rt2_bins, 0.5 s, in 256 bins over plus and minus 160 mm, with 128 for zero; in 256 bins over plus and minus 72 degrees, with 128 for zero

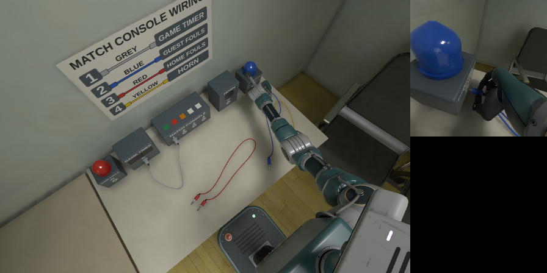R 661 -483 30, 41 -3 -91, -5 -100 1, 2, tips 17 34 106, 19 58 107, 7 45 64, -10 42 57, -22 42 52. Base. Camera 251 127 1042, 33 -19 -92, -60 -80 -4

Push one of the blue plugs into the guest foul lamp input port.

0 138 128 128 128 128 128 254 128 133 125 129 124 124 128 128 128 128 128 127 128 128 128 128 128 128
